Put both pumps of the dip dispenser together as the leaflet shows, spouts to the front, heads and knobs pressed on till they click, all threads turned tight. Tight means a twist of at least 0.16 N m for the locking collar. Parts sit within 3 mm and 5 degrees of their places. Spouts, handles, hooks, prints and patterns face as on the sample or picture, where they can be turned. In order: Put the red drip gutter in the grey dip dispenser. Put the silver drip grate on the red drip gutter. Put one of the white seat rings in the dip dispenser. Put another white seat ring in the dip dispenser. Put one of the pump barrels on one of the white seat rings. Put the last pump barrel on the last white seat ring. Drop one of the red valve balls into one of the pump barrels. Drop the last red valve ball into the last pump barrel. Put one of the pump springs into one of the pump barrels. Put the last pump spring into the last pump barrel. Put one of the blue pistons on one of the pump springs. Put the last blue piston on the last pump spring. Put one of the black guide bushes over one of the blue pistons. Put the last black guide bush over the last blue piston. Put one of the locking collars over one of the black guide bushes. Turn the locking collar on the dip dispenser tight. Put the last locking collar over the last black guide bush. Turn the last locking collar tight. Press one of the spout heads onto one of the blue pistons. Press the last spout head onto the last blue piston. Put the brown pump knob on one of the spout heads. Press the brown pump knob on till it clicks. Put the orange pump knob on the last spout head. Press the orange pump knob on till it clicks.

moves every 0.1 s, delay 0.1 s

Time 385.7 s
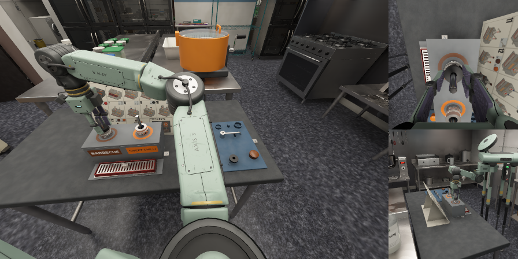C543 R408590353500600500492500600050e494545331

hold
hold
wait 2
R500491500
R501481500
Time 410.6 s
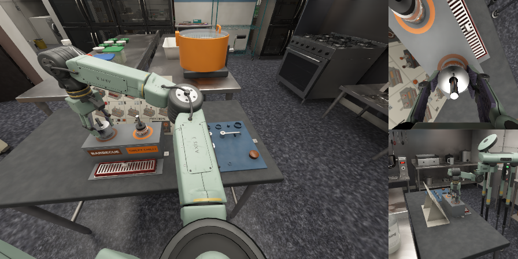C543 R408592353500600500454500411057e493554333

hold
hold
hold
hold
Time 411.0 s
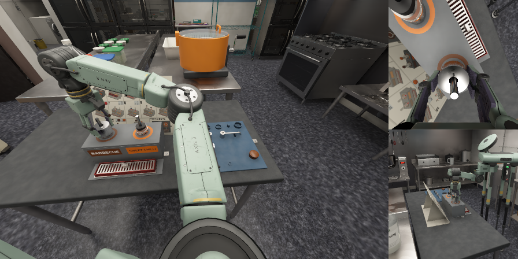C543 R408592353500600500454500411056e493554333

R500500500500500500490
hold
hold
hold
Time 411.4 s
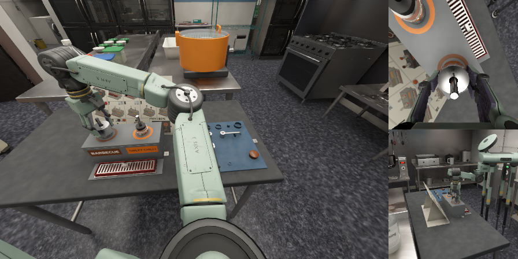C543 R408592353500600500454500411056e493554333

hold
R500501500500508500500
R500501500500519500500
R500501500500534500500
R500501500500547500500
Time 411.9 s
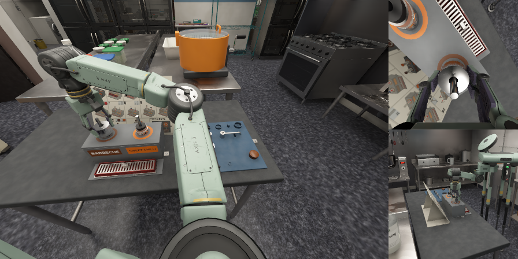C543 R408592353500600500432500427056e494553333

R500501500500554500500
R500501501500557500500
R500501501500557500500
R500501501500557500500
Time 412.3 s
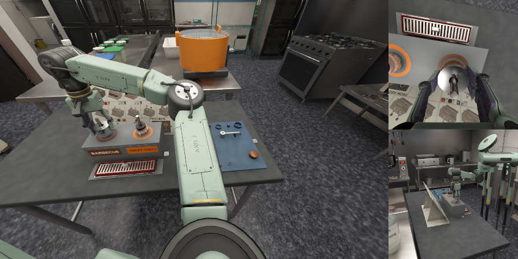C543 R408592353500600500400500498056e494550332

R500501501500556500500
R500501501500558500500
R500501501500557500500
R501501501500556500500
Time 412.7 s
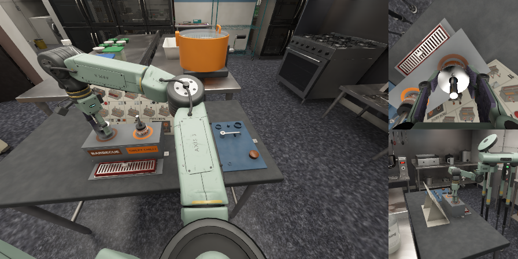C543 R408592353500600500431500573056e494546331

R501501501500556500500
R501501501500557500500
R501501501500558500500e501497499
R501501501500556500500
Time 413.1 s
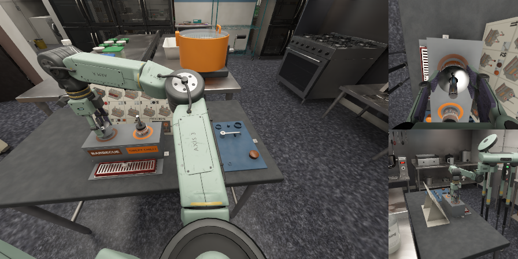C543 R408592353500600500517500598056e495543330

R501501501500557500500
R501501501500557500500e500503501
R501501501500557500500
R501501500500557500500e501501500
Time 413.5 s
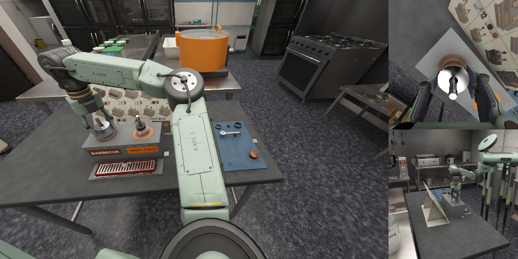C543 R408592353500600500578500563056e494542329

R501501500500557500500e502503501
R501501500500557500500
R501501500500556500500e502498499
R501501500500556500500e503503501
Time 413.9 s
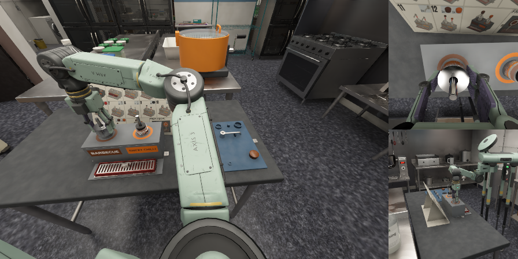C543 R408592353500600500597500475056e494542329

R501501500500558501500
R501501500500556501500e501498500
R501501500500554500500e502504502
R501501500500548501500
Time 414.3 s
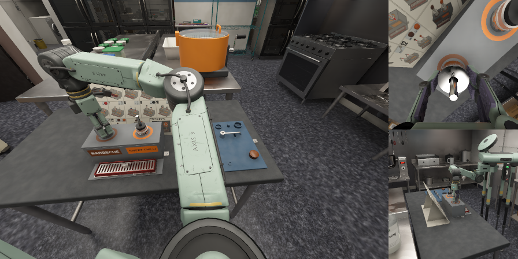C543 R408592353500600500558500418056e494542330

R501501500500537501500
R500501500500524500513
R500501500500511500500
hold
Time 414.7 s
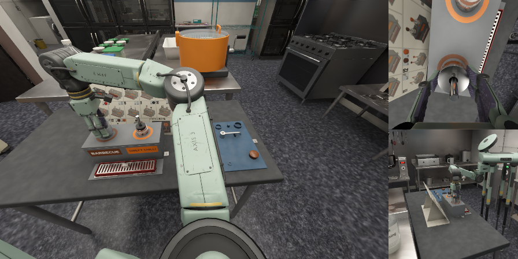C543 R408593353500600499523499403061e495541329

hold
R500499500501499500500
R500499500501492500500
R500500500500481500500
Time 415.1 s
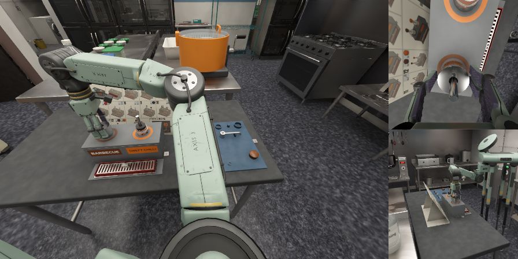C543 R408593353500600500530500405069e495541329

R500500500500466500500
R500500500500453500500
R500500500500446500500
R500500500500444500500
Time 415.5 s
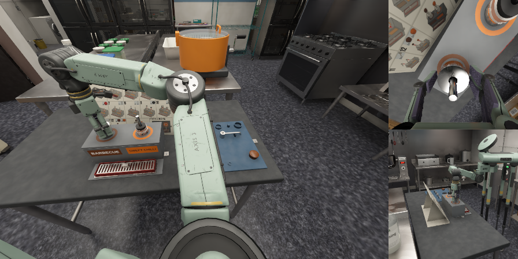C543 R408593353500600500578500437069e495545331

R500500500500444500500e499512504
R500500500500443499500
R500501500500442500500
R500500500500443500500
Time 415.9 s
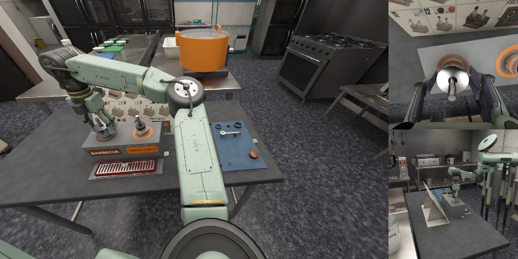C543 R408592353500600500599500514069e494549332

R500500500500443500500
R500500500501444500500
R500500500501443500500
R500500500500443500500
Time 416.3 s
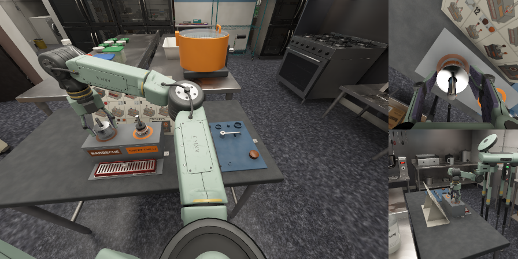C543 R408592353500600500548500588069e494552333

R499500500500443500500
R500500500500443500500e500499500
R500501499500443500500
R500500500500443500500
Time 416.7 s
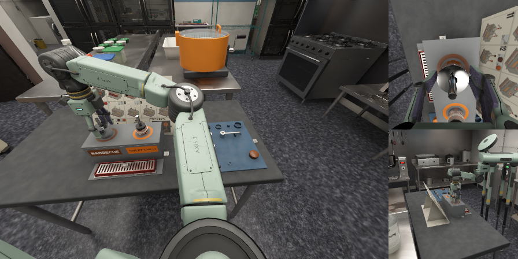C543 R408593353500600500467500594069e494553333

R500500500500444500500
R500500500500444499500e499498499
R500500500500444500500e501492498
R500500500500444500500
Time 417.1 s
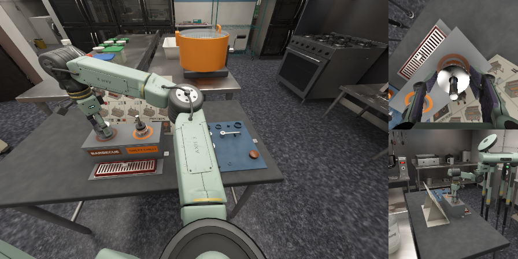C543 R408593353500600500413500550069e494553333

R501500500500443500500
R500500500500442500500
R500500500500443500500e500497499
R500500500501445500500
